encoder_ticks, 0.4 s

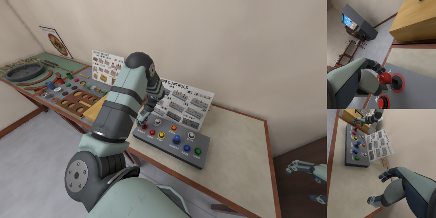R joints 146 78 63 126 67 -24 -81, 392 -258 1133, 0 1 -100, 65 76 0, 53, tips 13 6 105, 20 72 105, 5 72 105, -8 34 55. L joints 122 15 -6 98 33 -52 130, 362 393 918, 0 0 -100, 97 -24 0, 36, tips 13 -15 105, 20 -64 105, 5 -64 106, -8 -34 55. Torso joints 789. Base. Head 36 49. Camera 117 45 1519, 53 39 -76, 59 -81 0
3711,2937,2766,3485,2808,1771,1131,53,13,6,105,20,72,105,5,72,105,-8,34,55,3431,2219,1978,3157,2423,1459,3525,36,13,-15,105,20,-64,105,5,-64,106,-8,-34,55,789,0,0,2048,2459,2607

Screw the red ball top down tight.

3711,2938,2766,3485,2809,1771,1131,53,13,6,105,20,72,105,5,72,105,-8,34,55,3434,2195,1973,3181,2418,1494,3493,27,13,-20,105,20,-59,105,5,-58,106,-8,-34,54,789,0,0,2048,2458,2607
